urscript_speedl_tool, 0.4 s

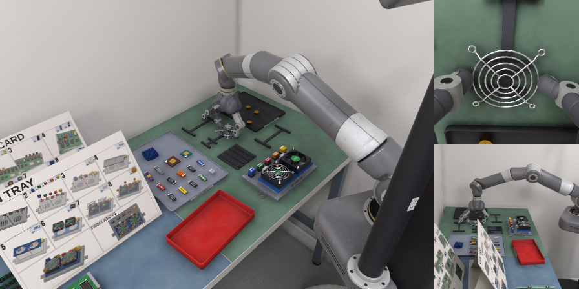R 21 863 1172, -1 100 1, -68 -1 74, 71, tips 0 -50 175, 30 120 161, 0 45 176, -30 120 161. Base. Camera 885, -2 63 78, 100 3 0

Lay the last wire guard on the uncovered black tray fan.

speedl(in_tool([0.002, -0.007, -0.032, 0.00, 0.00, 0.00]), a=5)
rq_move(161)
set_thumb([0.000, 0.003, 0.000])
set_index([0.000, -0.024, 0.017])
set_middle([0.000, -0.004, -0.005])
set_ring([0.000, -0.024, 0.017])
set_base([0.000, 0.000, 0.000])
